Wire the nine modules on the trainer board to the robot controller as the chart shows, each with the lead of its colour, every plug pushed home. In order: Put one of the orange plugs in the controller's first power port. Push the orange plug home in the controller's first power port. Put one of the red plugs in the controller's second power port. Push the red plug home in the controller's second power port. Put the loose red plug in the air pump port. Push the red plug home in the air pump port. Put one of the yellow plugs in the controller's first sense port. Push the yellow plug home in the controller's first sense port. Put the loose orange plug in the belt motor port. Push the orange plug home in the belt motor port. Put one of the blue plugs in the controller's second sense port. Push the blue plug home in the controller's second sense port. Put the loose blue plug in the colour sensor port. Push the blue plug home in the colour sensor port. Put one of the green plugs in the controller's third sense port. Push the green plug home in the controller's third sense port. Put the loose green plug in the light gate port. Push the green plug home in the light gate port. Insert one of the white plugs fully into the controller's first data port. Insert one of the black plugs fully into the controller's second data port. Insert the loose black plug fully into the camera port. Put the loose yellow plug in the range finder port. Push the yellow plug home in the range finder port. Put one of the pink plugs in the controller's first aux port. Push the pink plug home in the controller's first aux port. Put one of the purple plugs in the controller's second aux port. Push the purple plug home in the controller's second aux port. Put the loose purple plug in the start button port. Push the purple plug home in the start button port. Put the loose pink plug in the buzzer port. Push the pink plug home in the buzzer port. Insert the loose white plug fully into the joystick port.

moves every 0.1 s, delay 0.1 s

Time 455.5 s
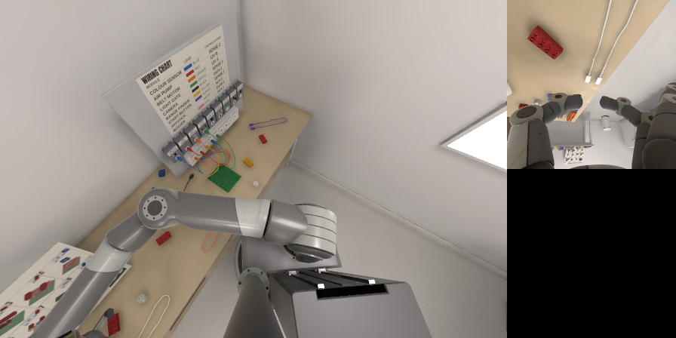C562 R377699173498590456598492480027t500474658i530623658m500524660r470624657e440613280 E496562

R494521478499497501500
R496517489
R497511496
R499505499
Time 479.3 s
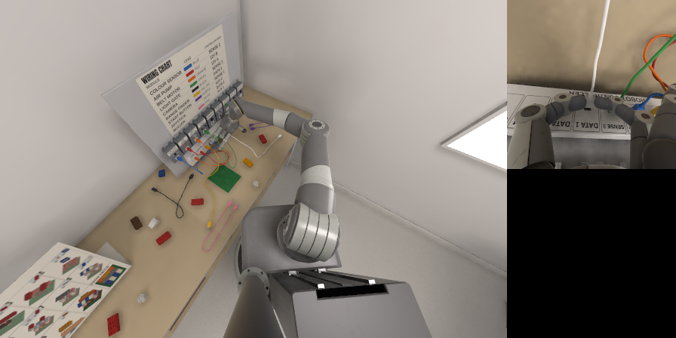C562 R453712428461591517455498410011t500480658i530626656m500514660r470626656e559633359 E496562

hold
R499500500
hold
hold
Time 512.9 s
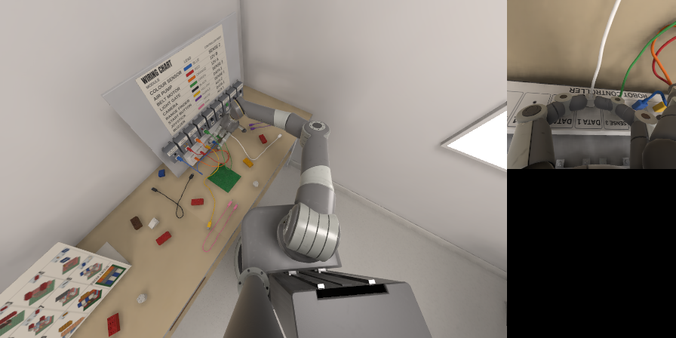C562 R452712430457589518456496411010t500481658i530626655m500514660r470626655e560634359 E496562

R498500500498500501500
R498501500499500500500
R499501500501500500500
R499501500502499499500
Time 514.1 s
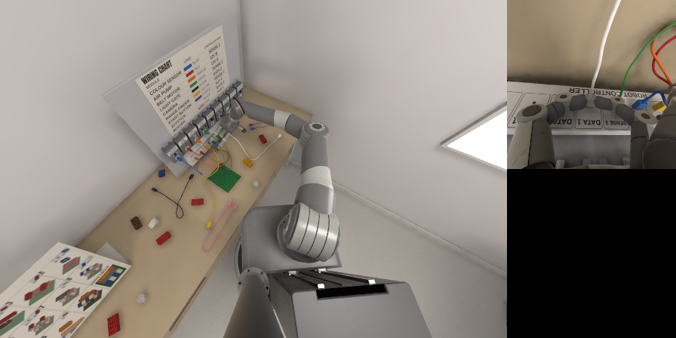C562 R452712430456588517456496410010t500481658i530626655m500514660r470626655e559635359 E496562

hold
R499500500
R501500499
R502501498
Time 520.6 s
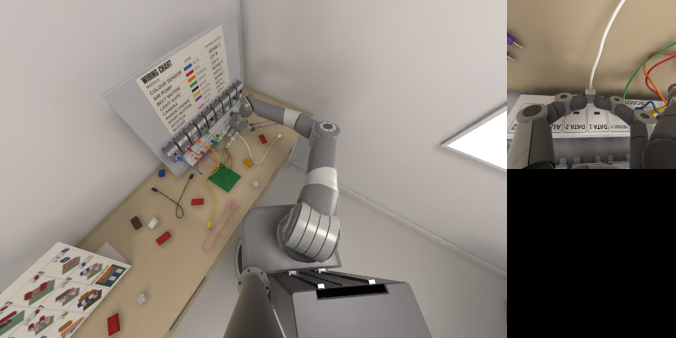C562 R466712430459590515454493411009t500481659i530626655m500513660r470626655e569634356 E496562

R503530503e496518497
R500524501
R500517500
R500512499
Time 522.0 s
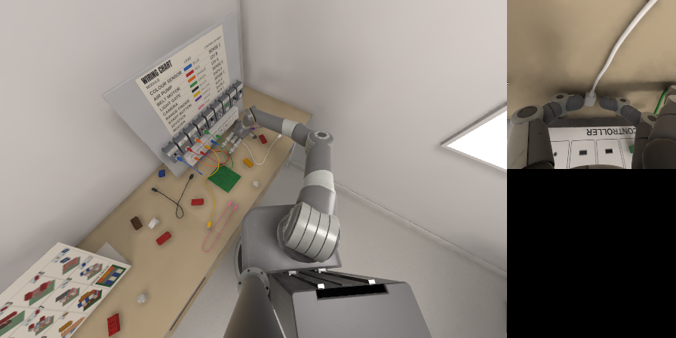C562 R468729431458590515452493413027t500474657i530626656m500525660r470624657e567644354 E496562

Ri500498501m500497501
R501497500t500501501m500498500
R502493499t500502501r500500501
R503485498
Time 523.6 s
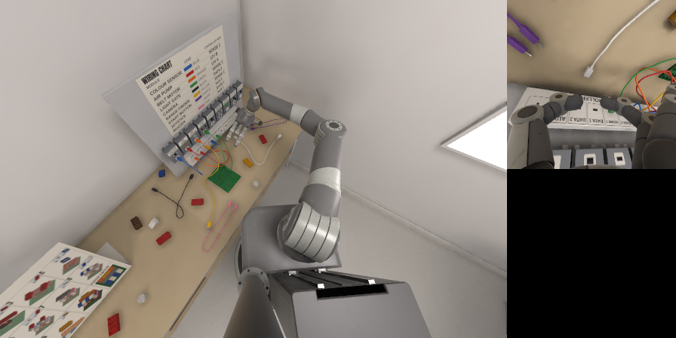C562 R473706430456590506472493404027t500474658i530625657m500524660r470623659e572630355 E496562

hold
hold
hold
hold
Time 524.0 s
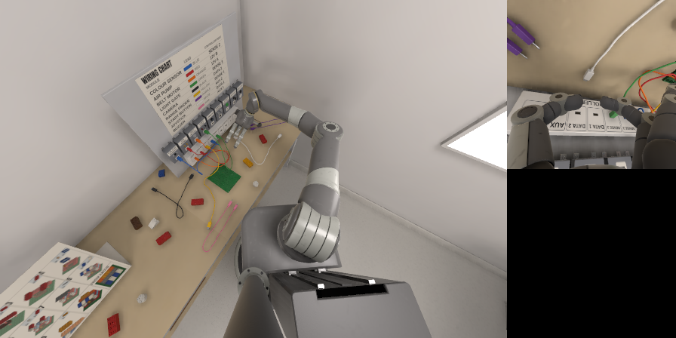C562 R472709430456590506473493404027t500474658i530625657m500524660r470622659e571632356 E496562

R500504500500501500500
R499510499500502500500
R498518499500504500500
R497524499500506500500
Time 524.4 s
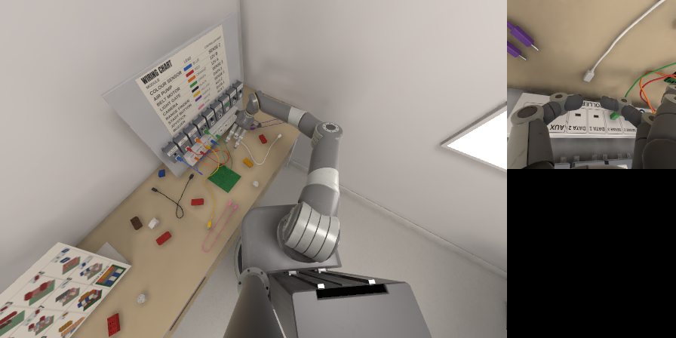C562 R472711430456590507471493405027t500474658i530625657m500524660r470622659e571633356 E496562

R497529499500507500500e497518497
R496530499500506500500e495520497
R495526500500505500500e494516498
R495520501501504500500
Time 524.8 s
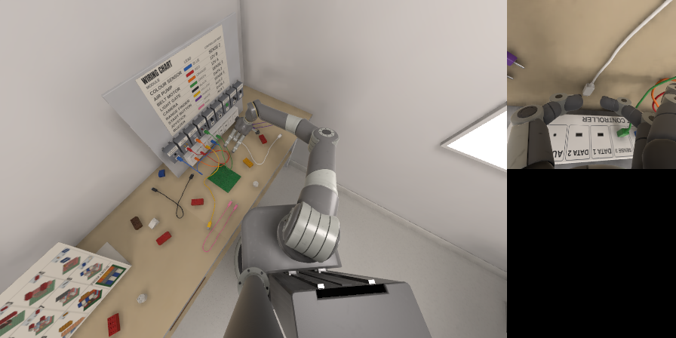C562 R471723430457590510462493408027t500474658i530625657m500524660r470622659e569640354 E496562

R496512501
R497507501
R499504501
R500503500
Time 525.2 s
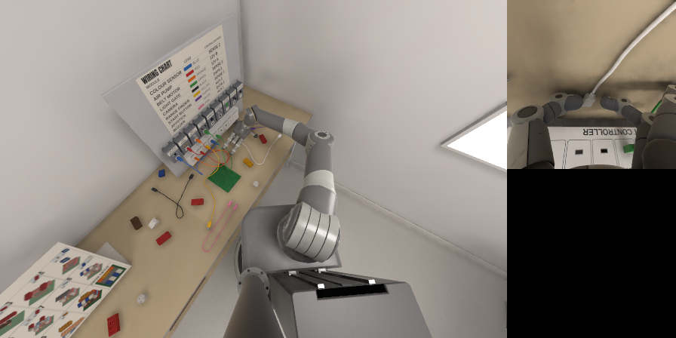C562 R469729431457590513459493409027t500474658i530625657m500524660r470622659e567643354 E496562

hold
Rt500499501
Ri500502498
Rt500498501
Rt500503501i500499500m500496500r500502498
Rt500504501m500495500
Rm500495500
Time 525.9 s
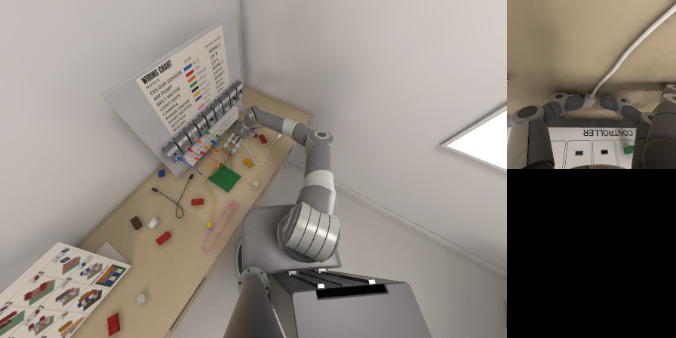C562 R469729431457590513459494409024t500475657i530624658m500522660r470622660e567644355 E496562

Rt500503500m500495500r500503497
R499502500t500503500i500502498m500495500
Rm500495500
Rt500501499i500502498m500495498r500503497
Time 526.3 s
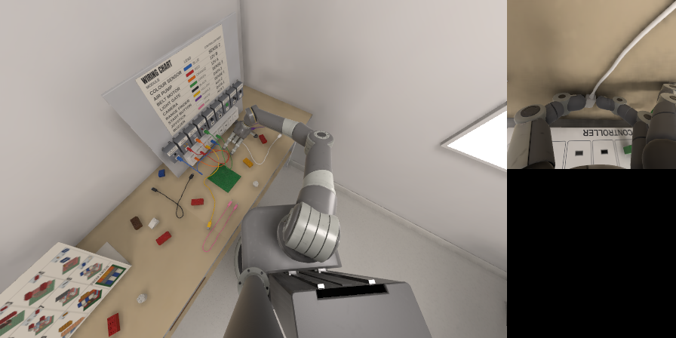C562 R469729431457590512459493409015t500479658i530622659m500517660r470621660e566643355 E496562

Rt500509495i500499501m500484491r500500499
Rt500515492i500495504m500475484r500497503
R500502500t500517491i500492507m500474484r500494505
Ri500490508r500494505
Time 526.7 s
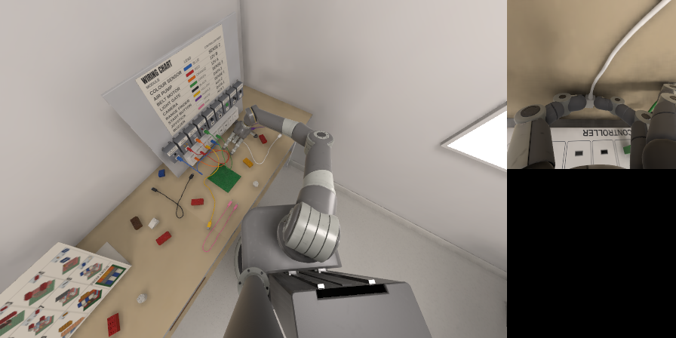C562 R469729431457590512459493409011t500480657i530621660m500514659r470617664e566644355 E496562

Rt500517490i500489508r500493505
Rt500518490m500474483
Ri500492506r500496503
Rr500495503
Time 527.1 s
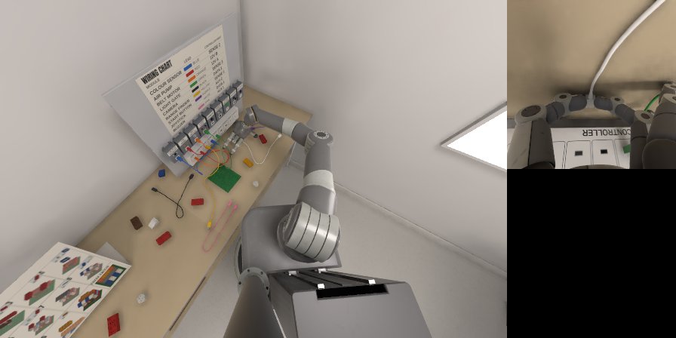C562 R469729431457590511459492409010t500480658i530619662m500514659r470610669e566644355 E496562

R500503501
Rr500498501
R502501500r500497502
R503497499
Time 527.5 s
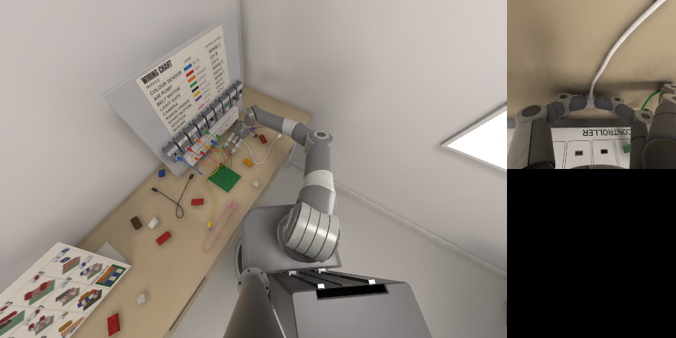C562 R469729431457590511459492409010t500481658i530619662m500514659r470606671e566644355 E496562

R505493498
R508489496i500492506m500473483r500499500
R509485494i500492505e515493496
R510482494t500515492i500492505m500477487r500499501e515492496
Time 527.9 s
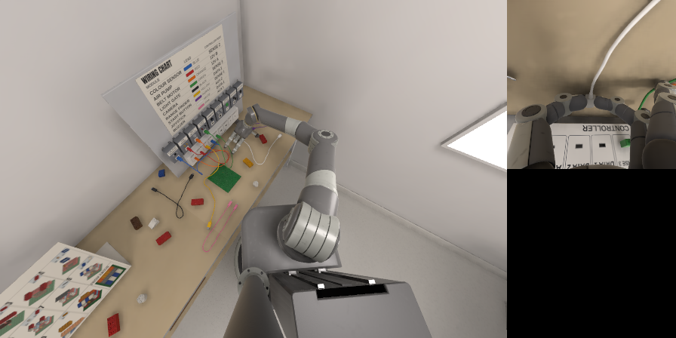C562 R472725429457590513459493409010t500481658i530611668m500514660r470603673e570641354 E496562

R509483494t500512494i500492505m500482490r500494503e513491497
R508486495t500509496i500492505m500486493r500496502e510492498
R505492497i500495503r500501499e505496499
Ri500499500r500500499
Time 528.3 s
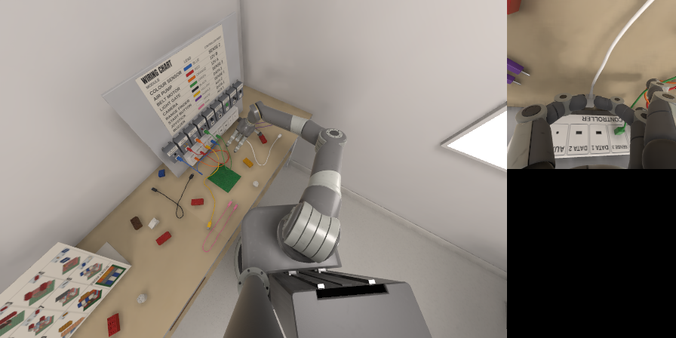C562 R475719427457590513459494409010t500480658i530601674m500514660r470599675e576638352 E496562

hold
Ri500500499r500497501
Ri500497501r500495502
Ri500510494r500510495
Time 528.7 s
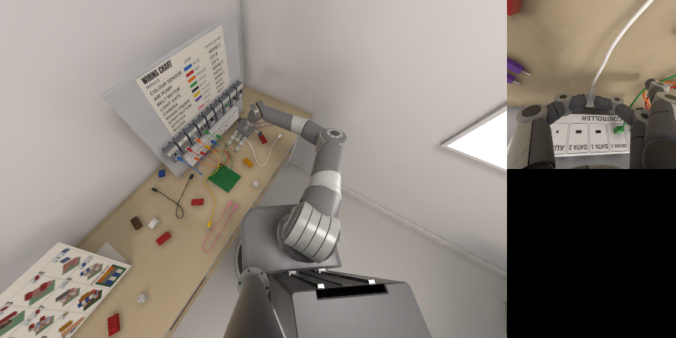C562 R475719427457590513459493409010t500480659i530600674m500514660r470598675e576638352 E496562

Ri500516490r500516491
Ri500516490r500516490
Ri500515489r500515489
Ri500513490r500515488
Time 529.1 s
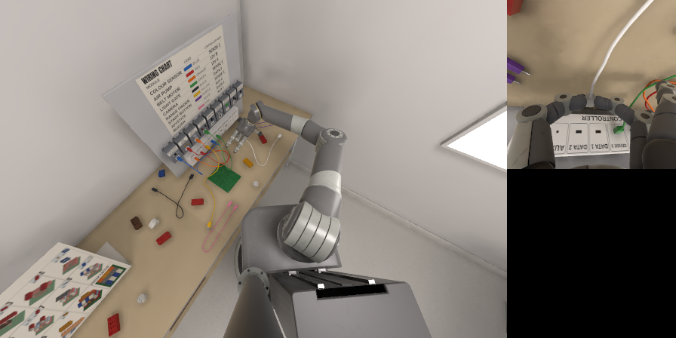C562 R475719427457590513459493409010t500480659i530615665m500514660r470613666e576638352 E496562

hold
hold
Ri500502498
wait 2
R499493500
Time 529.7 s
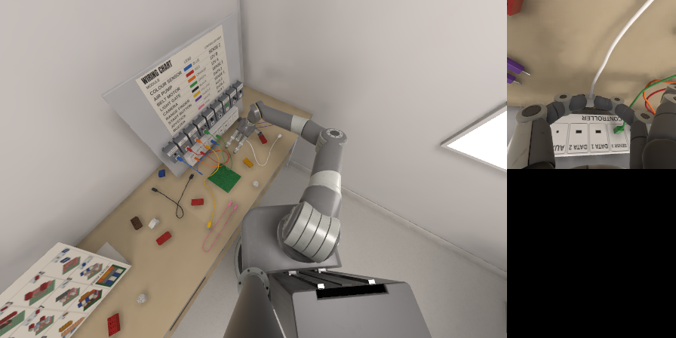C562 R475719427457590513459493409010t500480659i530625657m500514660r470626656e576638352 E496562

R498484500
R497472499499500498500
R494465497e497478506
R488468494499501498500e493481507
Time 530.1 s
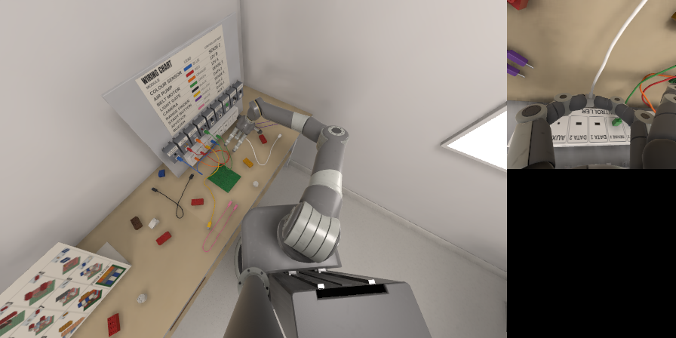C562 R475712426458590512459493409010t500480659i530625657m500514660r470626656e576633353 E496562

R484479491498502498500e491487506
R480495492499502499500
R479511494
R479521499500501501500
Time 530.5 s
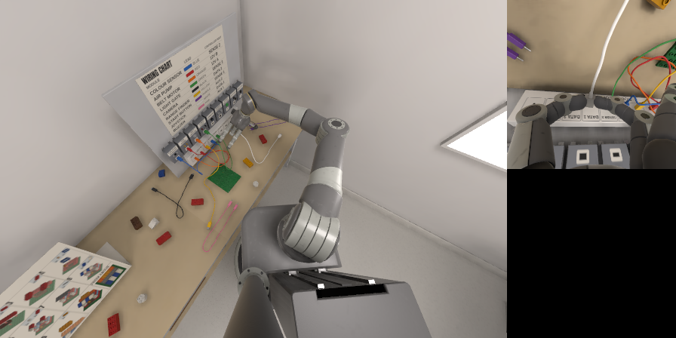C562 R468703424461591512457493410010t500480659i530625657m500514660r470626656e573627356 E496562

R481524505501501502500
R483520508e483518503
R487515508e484513503
R491509506
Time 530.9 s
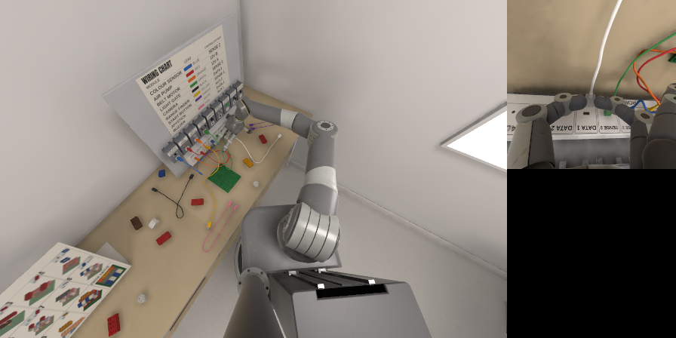C562 R459712425459591513456493410010t500480659i530625657m500514660r470626656e565633357 E496562

R494505504
R497502502
R499501501
hold
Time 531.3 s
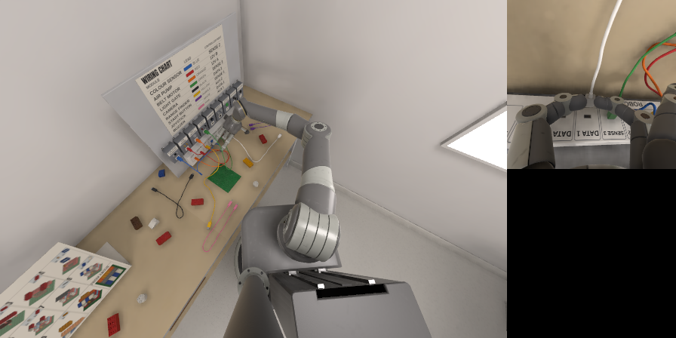C562 R456715427459590513456493410010t500480659i530625657m500514660r470626655e561635358 E496562

hold
R497496501503501499500
R495493503505501498500
R494493504
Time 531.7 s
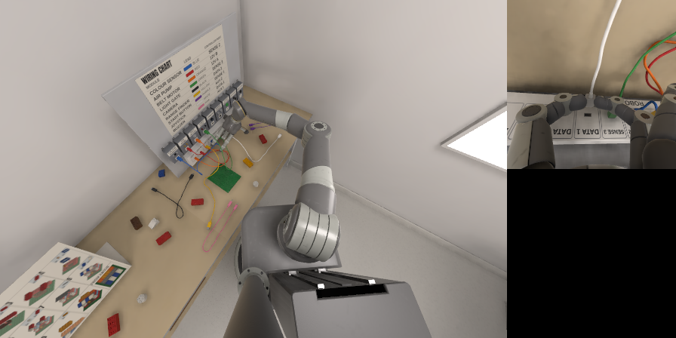C562 R455714427460590516455496411010t500480659i530625657m500514660r470626655e561634358 E496562

R494495503501500499500
R495496503
R497498502
hold
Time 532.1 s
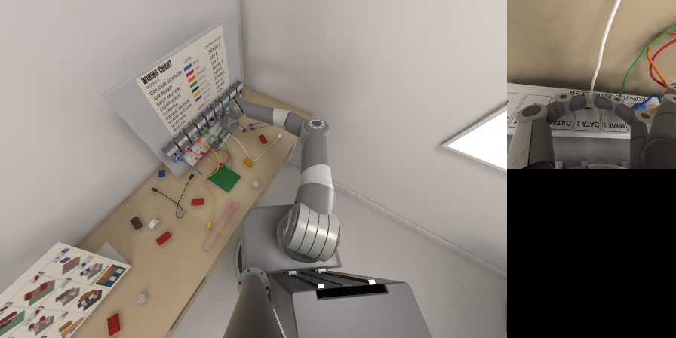C562 R453712429461591517455498411010t500480659i530625657m500514660r470626655e559632359 E496562

hold
R500500500
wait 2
R500499501499499500500
R499499501498499501500
hold
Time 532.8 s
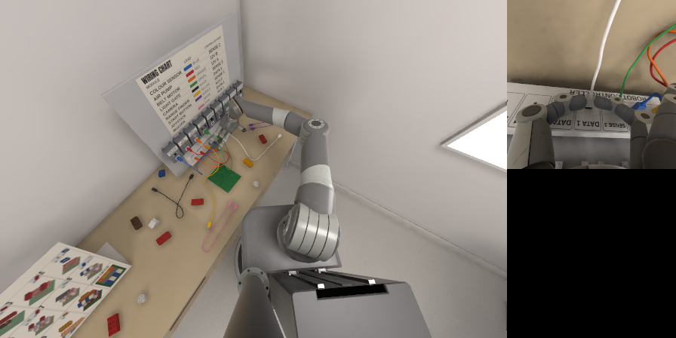C562 R453712429461591517456497410010t500480659i530625657m500514660r470626655e558632360 E496562

R499500501
hold
R499499501501500499500
R498500501500500500500
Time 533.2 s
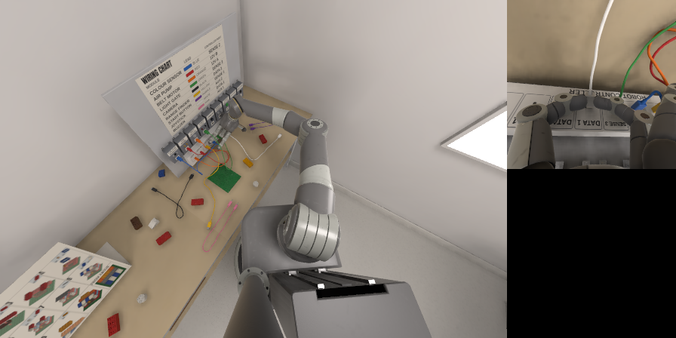C562 R453712429460591515456496410009t500481659i530625657m500513660r470626655e557632360 E496562

R498500501499500501500
R498500500500500500500
R498500501501500499500
R497500501500500500500
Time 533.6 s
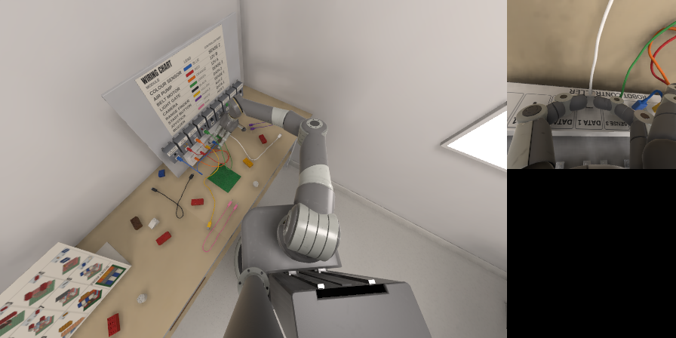C562 R452712430461591515456496410009t500481659i530625657m500513660r470626655e557632360 E496562

R496500501499500502500
R496500501499500501500
R496501501
R496501501501499499500
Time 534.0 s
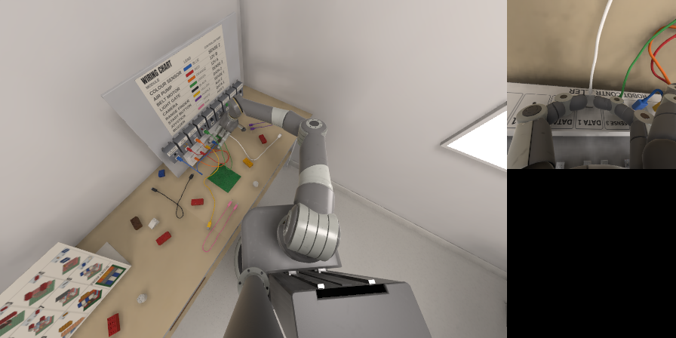C562 R452712430460590515456495411009t500481659i530625657m500513660r470626655e556632360 E496562

R496501501
R495500501
R495500501
hold
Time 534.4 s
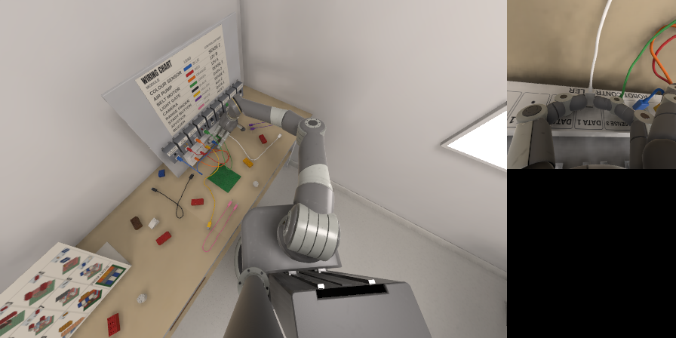C562 R451712430461591515456496410009t500481659i530625657m500513660r470626655e555632360 E496562

hold
hold
hold
R501498498e503503499
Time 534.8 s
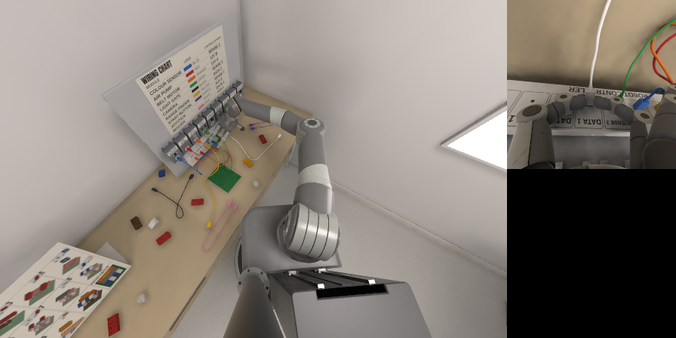C562 R451712430461591515456496410009t500481659i530625656m500513660r470626655e555632360 E496562

R505494496
R512488492
R519485491500501500500
R525490495500501501500
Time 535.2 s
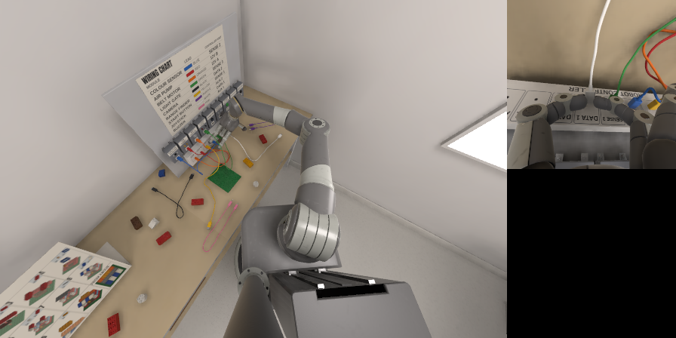C562 R455708428461591515456496410009t500481659i530625656m500513660r470626655e559631360 E496562

R527499500499502501500e525503491
R525513506498502502500
R521525511
R513532510499501501500
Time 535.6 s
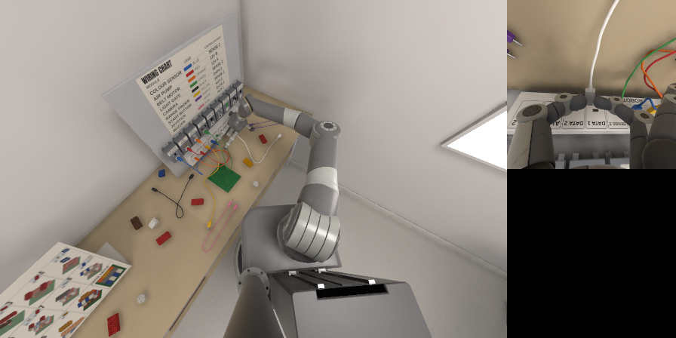C562 R465710429459590515454494411009t500481659i530625656m500513660r470626655e569632357 E496562

R507534506e497521496
R503530503500501500500
R502524501
R500517500
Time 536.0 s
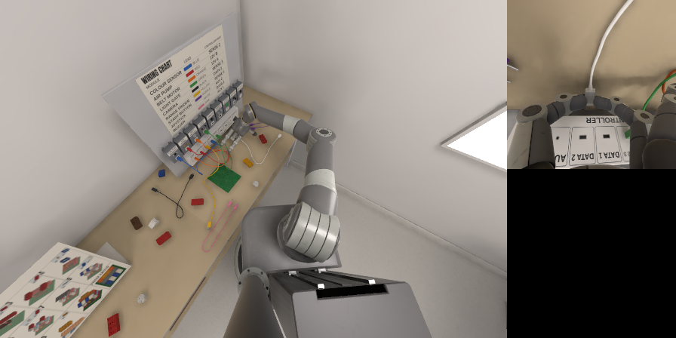C562 R468724432459590515453493412009t500481659i530625656m500513660r470626655e567640355 E496562

R500512499
R501508500
R501507499
hold
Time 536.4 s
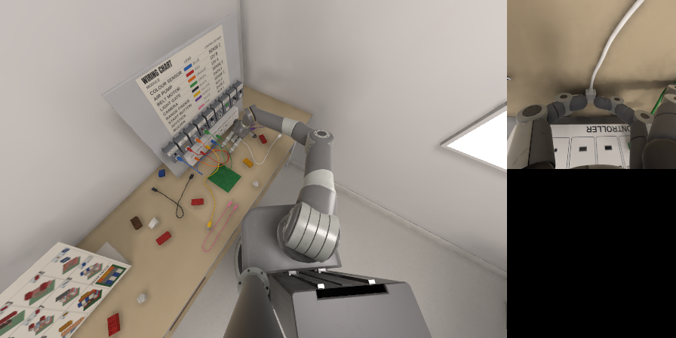C562 R468728432459590515453493412009t500481658i530625656m500514661r470626655e566642355 E496562

hold
hold
hold
Rt500495500i500499500m500509499r500498502
Rt500491501m500513499
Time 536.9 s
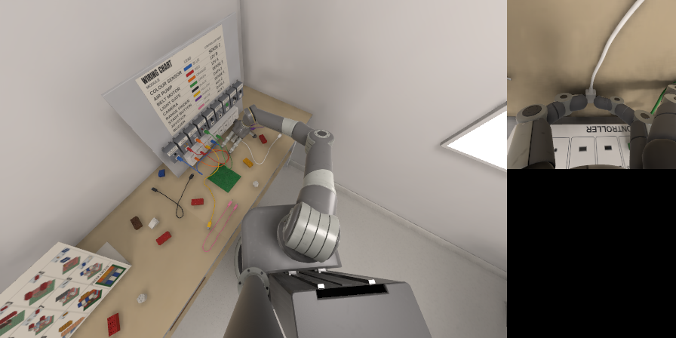C562 R468728432459590516453493412009t500481658i530625657m500514660r470626655e566642355 E496562

Rt500489501i500501499m500515500r500499501
R500501500t500494500i500505496m500507501
Rt500498500m500500501
Ri500502498
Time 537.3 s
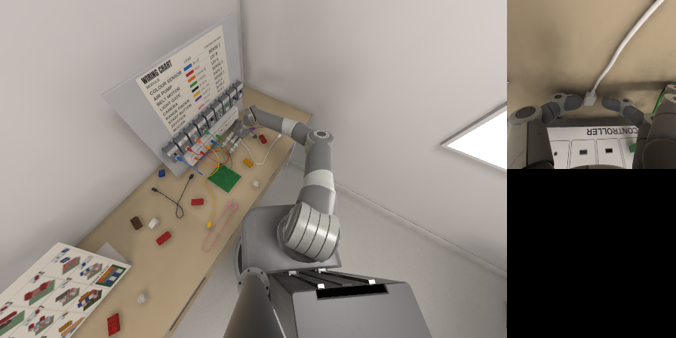C562 R469729432459590515453493412031t500473658i530625657m500527660r470625657e566643355 E496562

R500498499t500501500m500498500
R501493499i500499500
R503485499i500499501e507495499
R505475498i500499501e510491499
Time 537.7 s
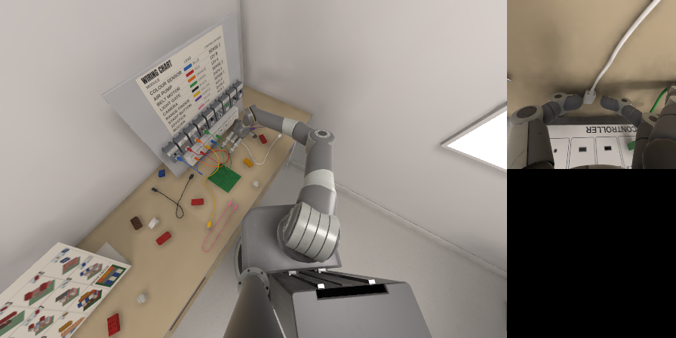C562 R469727431459590515453493412028t500473658i530625656m500525660r470625657e567642355 E496562

R507466496
R508458496500498500500
R508454497500496500500e513474500
R508455499500494500500e508477501
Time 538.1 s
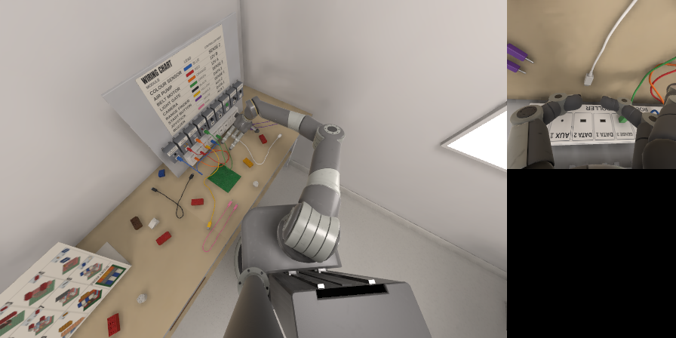C562 R472711430459590515454494411028t500473658i530625657m500525660r470625657e573634354 E496562

R507465500499491500500e504481501
R504483501499489500500
R500503502499490500500
R497519503499492500500
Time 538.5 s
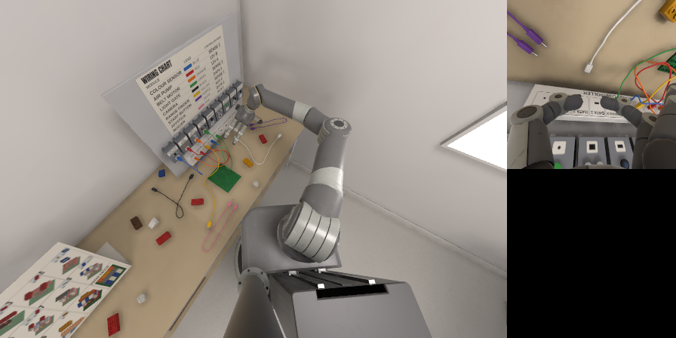C562 R474699430457590509467494406028t500473658i530625657m500525660r470625657e575626355 E496562

R496525503500495500500
R496520502
R498511501
R498504500e499506499
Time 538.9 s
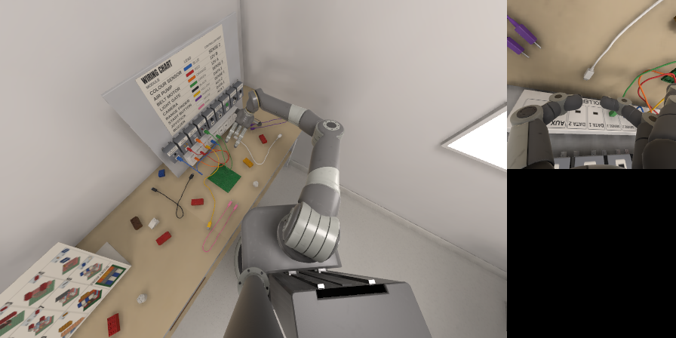C562 R473708430456590506473493404028t500473658i530625657m500525660r470625657e571630356 E496562

R499501500
hold
hold
R500504499500501500500
R500510499500502500500
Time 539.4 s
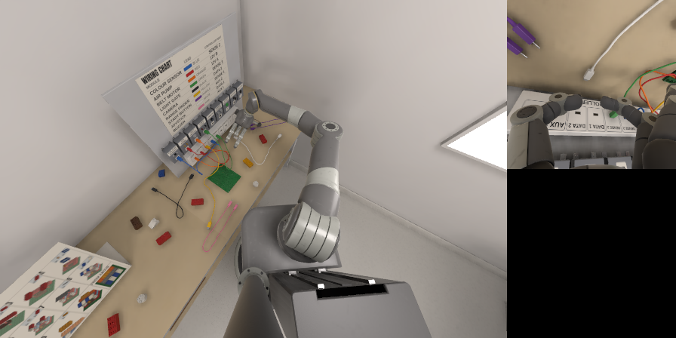C562 R472709431456590506473493404028t500473658i530625657m500525660r470625657e570632356 E496562

R499518499500504500500
R498524499500505500500
R497529499500506500500e498519496
R497530499500506500500
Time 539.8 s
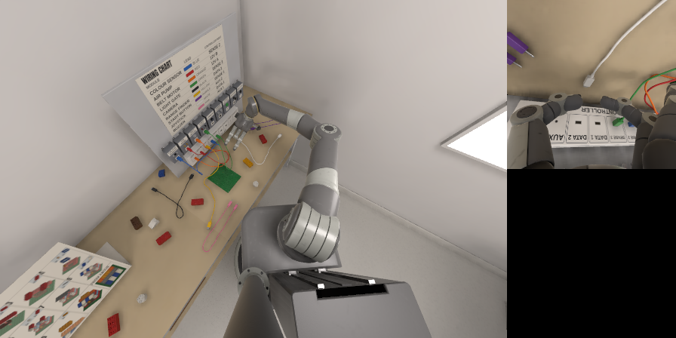C562 R472716430457590508468493406028t500473658i530625657m500525660r470625657e570635355 E496562

R496526499501505501500
R495519501501504500500
R496512501
R497507501
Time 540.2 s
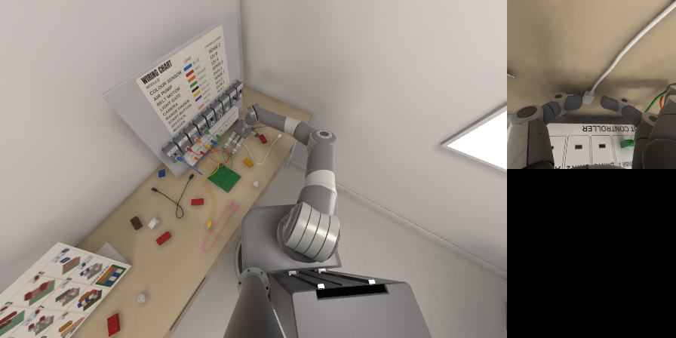C562 R470727430457590512460493408028t500473658i530625657m500525660r470625657e568642354 E496562

R499504500
R500502500
hold
R500502500
hold
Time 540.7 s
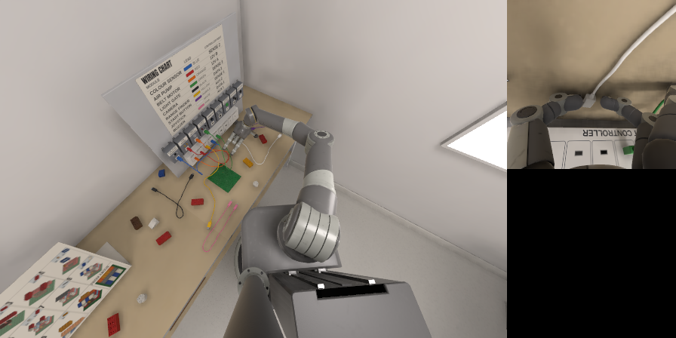C562 R469729431458590512460494409027t500474657i530625657m500525660r470625657e567643355 E496562

Rt500500501
Rt500503501m500496500
Rt500504501m500495500
Rm500495500
Rt500503500m500495500
Rt500503500m500495500
